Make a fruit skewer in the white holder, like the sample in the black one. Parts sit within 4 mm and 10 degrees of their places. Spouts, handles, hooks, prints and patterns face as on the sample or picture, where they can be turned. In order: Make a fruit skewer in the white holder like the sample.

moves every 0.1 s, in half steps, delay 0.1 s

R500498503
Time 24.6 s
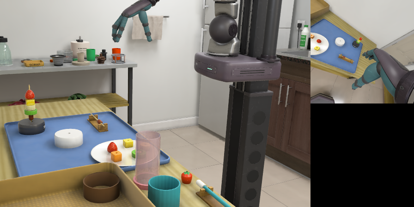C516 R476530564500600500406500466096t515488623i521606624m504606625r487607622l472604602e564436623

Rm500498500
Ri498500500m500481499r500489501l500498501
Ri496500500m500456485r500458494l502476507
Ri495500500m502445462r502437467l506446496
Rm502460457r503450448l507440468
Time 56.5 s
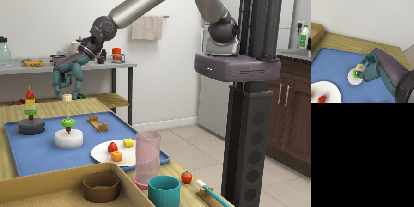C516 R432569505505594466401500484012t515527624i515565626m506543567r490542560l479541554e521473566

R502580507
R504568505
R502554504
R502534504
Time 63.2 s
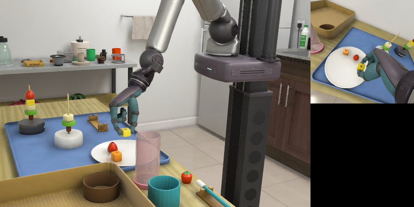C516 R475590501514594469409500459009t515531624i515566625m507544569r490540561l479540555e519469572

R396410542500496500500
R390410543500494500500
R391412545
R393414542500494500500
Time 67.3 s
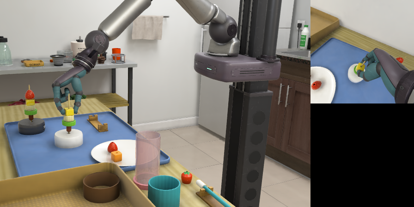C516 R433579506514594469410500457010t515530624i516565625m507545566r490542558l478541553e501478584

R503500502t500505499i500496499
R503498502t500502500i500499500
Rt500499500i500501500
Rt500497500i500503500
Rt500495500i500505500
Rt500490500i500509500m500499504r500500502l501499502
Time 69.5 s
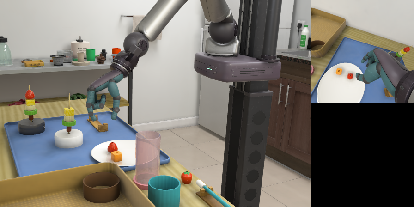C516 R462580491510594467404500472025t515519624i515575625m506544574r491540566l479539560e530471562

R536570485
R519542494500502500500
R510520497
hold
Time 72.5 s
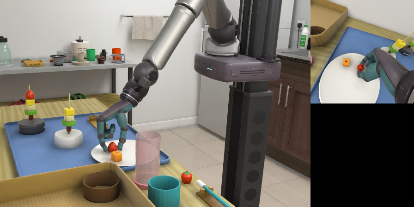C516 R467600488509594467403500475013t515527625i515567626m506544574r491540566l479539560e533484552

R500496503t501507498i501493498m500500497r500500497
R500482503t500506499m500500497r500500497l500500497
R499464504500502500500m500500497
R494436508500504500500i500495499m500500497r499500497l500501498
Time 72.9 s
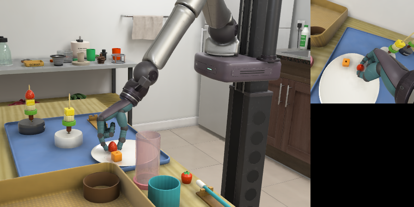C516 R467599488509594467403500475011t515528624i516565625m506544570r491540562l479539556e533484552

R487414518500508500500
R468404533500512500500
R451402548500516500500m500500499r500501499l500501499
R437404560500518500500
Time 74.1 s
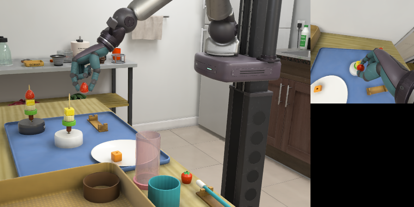C516 R443560509501594466400500498010t515529624i515565625m506544567r490541559l478541554e538466563

hold
hold
R499496504
hold
R500498503
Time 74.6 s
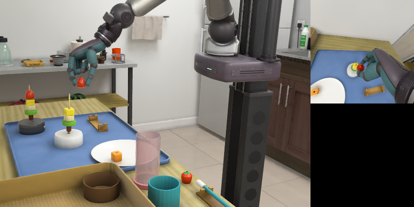C516 R441558511500594466400500500010t515529624i515565625m506544567r490541559l478541554e538465564

R499498502
R489502494
R477504488
R464508481
R460510477
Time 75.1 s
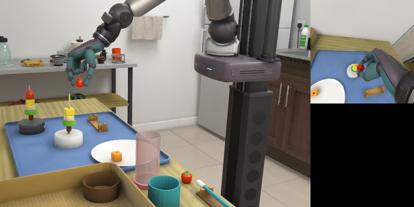C516 R440558510500594466400500500010t515529624i515565625m506544567r490541559l478541554e536466564

R468512483
R480516490
R490518497
R496518499
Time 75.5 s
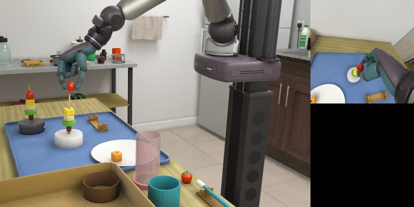C516 R435560507501594466400501500010t515529624i515565625m506544567r490541559l478541554e532471562

R499518502
R500518503
hold
hold
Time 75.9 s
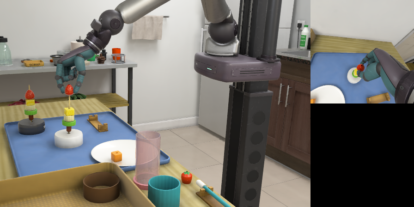C516 R434563506500594466400500500010t515529624i515565625m506544567r490541559l478541554e531472561

hold
hold
hold
R500514500t499506499i501495499r500501499
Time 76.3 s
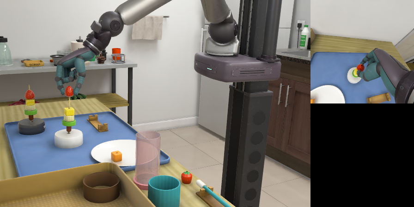C516 R434564506500594466400500500010t515529624i515565625m506544567r490541559l478541554e530473561

R496528499m500501499l501500499
R492544497i501494499
R491554496
R492552497
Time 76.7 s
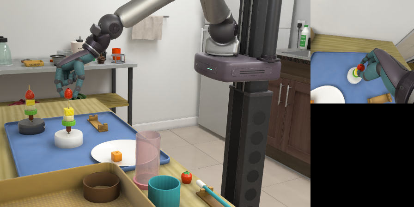C516 R433567506500594466400500500010t515529624i516564625m506544566r490542558l479541553e529475560

R496546499
R499530502
hold
hold
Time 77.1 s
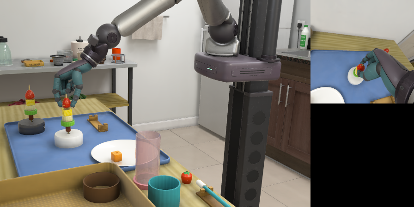C516 R431574505500594466400500500010t515529624i516564625m506545566r490542558l479541553e527479558

hold
R503502502t499504499i500496499
R503498502t500501500i500499500
Rt500499500i500501500
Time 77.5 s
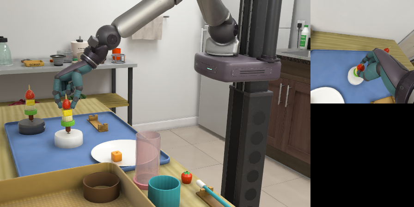C516 R431574505500594466400500500011t515529625i516565625m506545566r490542558l479541553e526479558

Rt500497500i500503500
Rt500495500i500505500
Rt500488500i500512500m500499503r500499503l500499502
Rt500491500i500509500m500499505r500498503
Rm500500506r500498504l501498503
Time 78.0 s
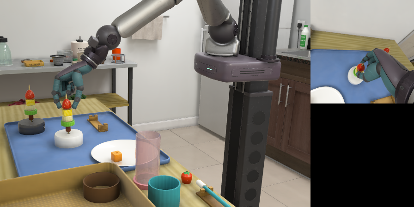C516 R432574505500594466400500500017t515525625i516569625m506545566r490542558l479541553e527479558

Ri499501500m500500505r500499503l501498503
R501490506
R500474513m500500502r500500502l500500502
R512456524r500500502e518468513
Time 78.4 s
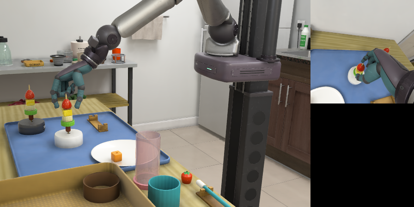C516 R432574505500594466400500500028t515517625i515577626m506544573r490539563l479538557e527479558

R528438536e533446522
R556430542r500501501l500500501
R584430545r500501501
R602440544
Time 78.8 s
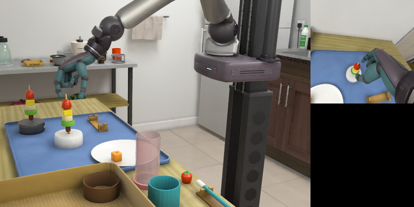C516 R435566509500594466400500500028t515517625i515577626m506544574r490540565l479539559e531471561

R607448541
R594456535
R574468528
R550478520
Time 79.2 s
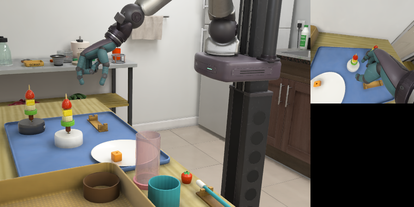C516 R451557515500594466400500500028t515517625i515577626m506544574r490540566l479539559e544459567

hold
hold
hold
hold
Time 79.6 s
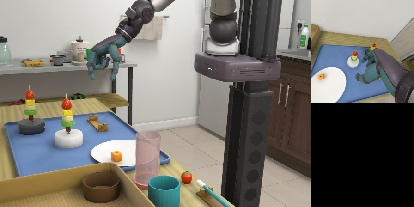C516 R457555517500594466400500500028t515517625i515577626m506544574r490540566l479539559e549456569

hold
hold
hold
hold
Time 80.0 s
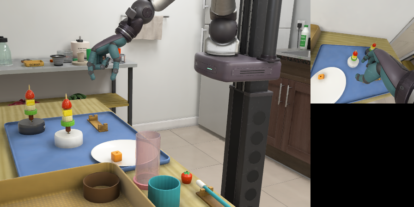C516 R457555517500594466400500500028t515517625i515577626m506544574r490540566l479539559e550456569

hold
hold
hold
hold
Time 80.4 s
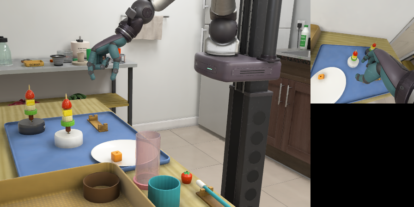C516 R457555517500594466400500500028t515517625i515577626m506544574r490540566l479539559e550456569

done
